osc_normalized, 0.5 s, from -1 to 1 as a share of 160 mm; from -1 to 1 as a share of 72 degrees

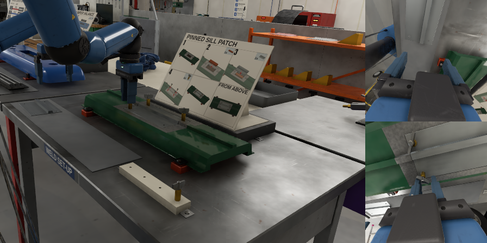R 494 41 97, -1 -1 -100, -1 -100 1, 28. L 336 279 127, 0 0 -100, 100 2 0, 94. Base. Camera -79 -892 399, 63 71 -32, 76 -64 7

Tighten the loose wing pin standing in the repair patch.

[0.037, 0.045, -0.005, 0.000, 0.004, 0.300, 1.00, 0.000, 0.000, 0.000, 0.000, 0.000, 0.000, -1.00, 0.000, 0.000, 0.000]
